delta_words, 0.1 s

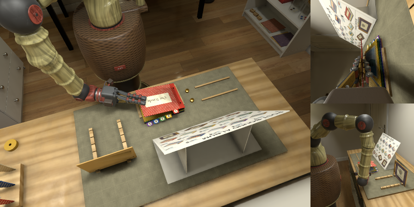R -88 753 471, 98 14 -11, -15 99 -5, 1. Base. Camera 831, -3 85 52, 100 4 0

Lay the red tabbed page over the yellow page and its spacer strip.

R down 3 tipaway 0 close 1 B500500500
